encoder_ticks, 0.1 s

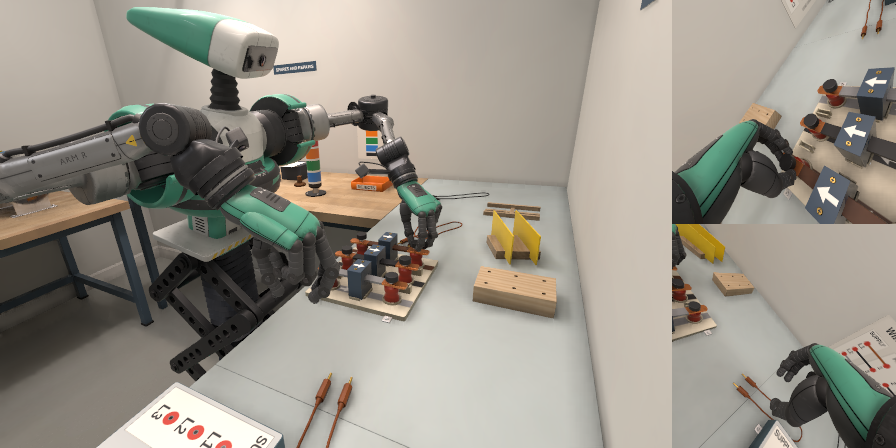R joints 117 92 -93 122 90 -66 11, 462 -325 989, -1 0 -100, 94 35 -1, 32, tips 15 23 124, 24 71 125, 7 71 126, -10 40 66, -22 39 59. L joints 110 59 -110 124 62 -48 45, 482 115 870, 1 0 -100, -85 53 -1, 18, tips 15 -31 124, 24 -64 126, 7 -63 125, -10 -43 55, -22 -42 51. Torso joints 200. Base. Camera 701 -630 1216, -47 81 -36, 88 48 -6
3374,3093,989,3435,3072,1301,2178,32,15,23,124,24,71,125,7,71,126,-10,40,66,-22,39,59,3303,2723,799,3460,2752,1500,2556,18,15,-31,124,24,-64,126,7,-63,125,-10,-43,55,-22,-42,51,200,0,0,2048

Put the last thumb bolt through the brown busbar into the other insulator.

3375,3094,989,3436,3072,1300,2178,32,15,23,124,24,71,125,7,71,126,-10,40,66,-21,39,59,3300,2732,800,3390,3014,1584,2129,3,17,-47,119,22,-53,122,7,-57,123,-10,-43,56,-22,-42,51,199,0,0,2048
